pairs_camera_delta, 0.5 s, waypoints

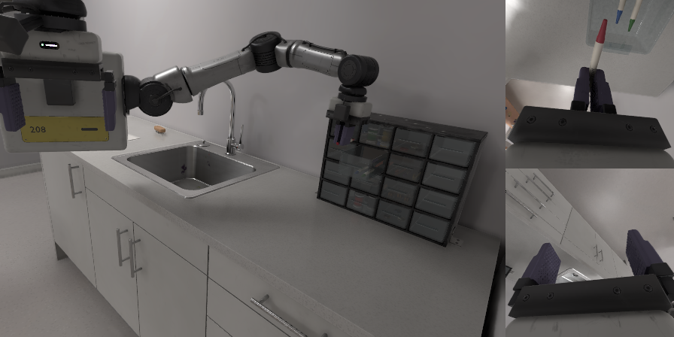R -238 -63 393, -7 94 34, -94 5 -34, 94. L 236 -76 816, -12 93 36, 71 33 -62, 7. Base. Camera 444, 8 -94 -34

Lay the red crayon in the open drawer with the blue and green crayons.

R: position x=+0 y=+0 z=+0 | L: position x=+48 y=+8 z=+44 rotation rx=+0.5 ry=-2.6 rz=-0.7 grip=-7 | base forward=+0 left=+0 turn_left=+0.0
